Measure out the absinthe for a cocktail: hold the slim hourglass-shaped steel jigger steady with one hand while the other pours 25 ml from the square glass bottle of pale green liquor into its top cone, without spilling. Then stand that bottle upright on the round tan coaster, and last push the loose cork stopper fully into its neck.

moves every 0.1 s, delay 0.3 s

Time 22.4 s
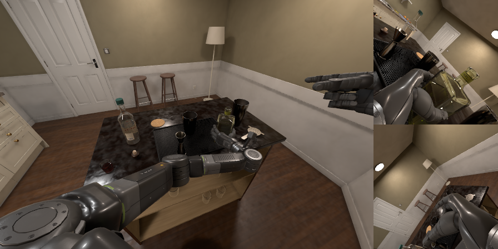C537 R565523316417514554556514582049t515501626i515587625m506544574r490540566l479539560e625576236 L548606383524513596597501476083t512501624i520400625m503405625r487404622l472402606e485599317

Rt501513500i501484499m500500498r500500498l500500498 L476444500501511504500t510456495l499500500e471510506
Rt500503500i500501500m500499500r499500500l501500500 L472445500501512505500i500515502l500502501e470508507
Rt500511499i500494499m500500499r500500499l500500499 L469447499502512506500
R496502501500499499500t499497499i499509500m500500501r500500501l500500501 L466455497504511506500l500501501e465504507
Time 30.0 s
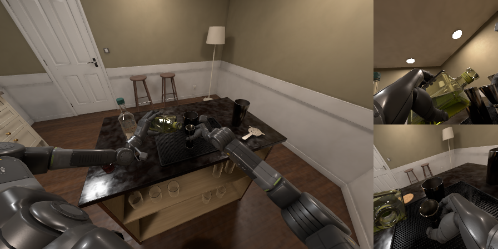C537 R506612373428564525533500594027t515518624i515576625m506544574r490540566l479539559e580596274 L467596376559532574501592460083t515502624i521402626m504406626r487406622l471405607e382567294

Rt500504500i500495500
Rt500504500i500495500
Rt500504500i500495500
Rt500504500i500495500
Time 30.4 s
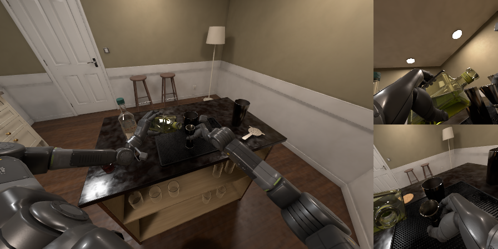C537 R506612373428564525533500594020t515522624i515570625m506543574r490540566l479539560e580596274 L467596376559532574501592460083t515502624i521402626m504406626r487406622l471405607e382567294

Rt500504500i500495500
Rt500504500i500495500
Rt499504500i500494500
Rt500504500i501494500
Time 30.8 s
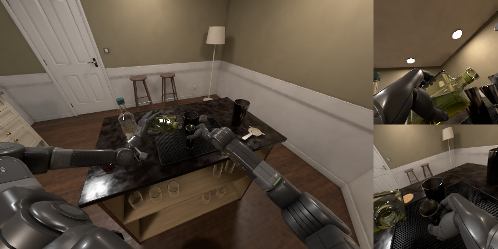C537 R506612373428564525533500594012t515527624i515564626m506543574r490540566l479539560e580596274 L467596376559532574501592460083t515502624i521402626m504406626r487406622l471405607e382567294

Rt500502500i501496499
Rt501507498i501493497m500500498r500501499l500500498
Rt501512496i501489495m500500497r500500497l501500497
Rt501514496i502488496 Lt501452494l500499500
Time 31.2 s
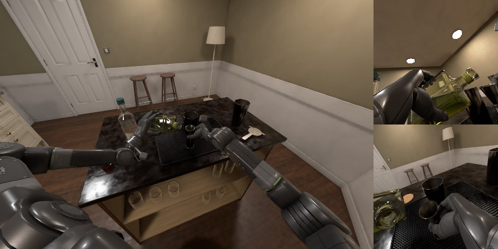C537 R506612373428564525533500594008t515529625i516560626m506544575r490540566l479539560e580596274 L467596376559532574501592460083t515502624i521402626m504406626r487406622l471405607e382567294

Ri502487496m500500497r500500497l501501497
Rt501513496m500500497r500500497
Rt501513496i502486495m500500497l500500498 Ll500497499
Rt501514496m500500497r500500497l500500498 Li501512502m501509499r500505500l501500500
